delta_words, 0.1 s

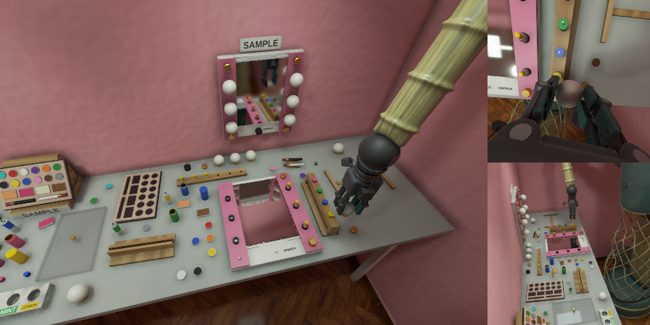R 324 596 394, 1 100 0, 100 -1 0, 44. Camera 1541, 0 72 70, 100 0 0

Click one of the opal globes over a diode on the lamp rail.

R left 53 near 7 cw 8 close 9
